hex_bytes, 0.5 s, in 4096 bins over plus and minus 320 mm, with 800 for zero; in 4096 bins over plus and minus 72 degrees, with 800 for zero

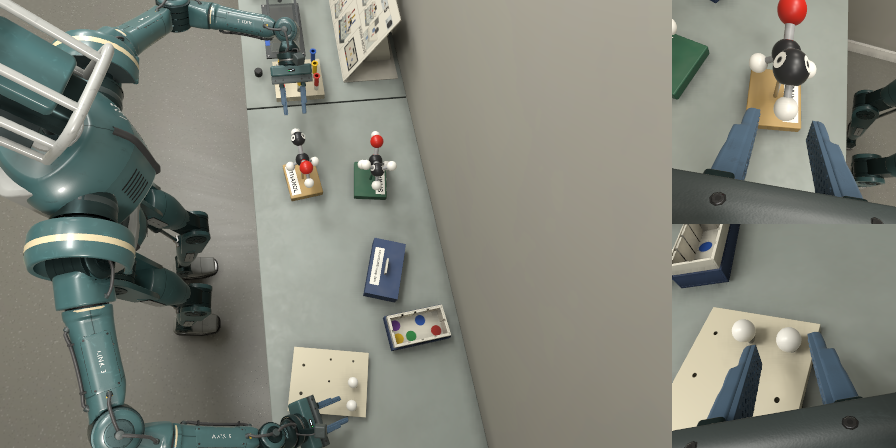R 81 1203 2, 75 60 29, 36 1 -93, 40. L -48 1100 788, 11 64 -76, -99 0 -15, 40. Base. Camera 1292, 6 93 37, 100 -6 0

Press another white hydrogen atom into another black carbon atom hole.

7E1805871800800800A297E78138708488017C6A21800800800
